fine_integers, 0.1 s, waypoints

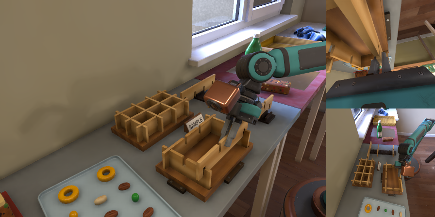R 294 652 1060, -11 57 -81, -98 -18 0, 8. Camera -42 1106 1488, 70 -51 -50, -60 -80 -4
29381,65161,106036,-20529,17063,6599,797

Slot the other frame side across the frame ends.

29400,65151,105494,-20441,17092,6591,5
